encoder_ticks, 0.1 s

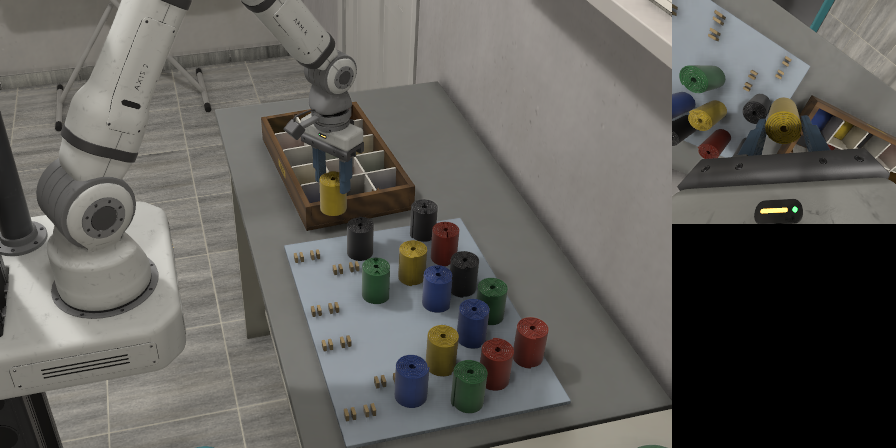R joints -24 26 119 -1 36 -10, 476 185 932, 0 -1 -100, -57 82 -1, 49. Torso joints 521. Base. Camera 178 -1071 1804, 19 78 -60, 97 -24 -1
1773,2343,3397,2040,2452,1934,49,521,0,0,2048

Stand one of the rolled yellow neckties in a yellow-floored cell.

1705,2372,3346,2046,2472,1996,47,521,0,0,2048
